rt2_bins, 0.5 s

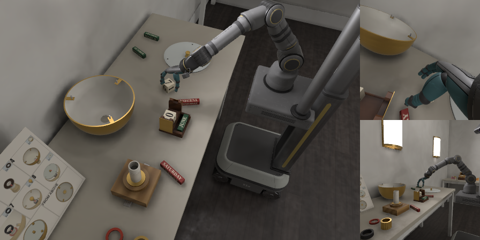R 528 300 906, 7 26 -96, 96 -27 0, 62, tips 13 2 105, 17 77 106, 4 76 105. Base. Camera 236 1097 1759, 17 -59 -79, -94 -34 5

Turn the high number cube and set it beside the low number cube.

0 150 67 95 168 117 90 59 128 128 128 128 128 128 128 128 128 128 128 128
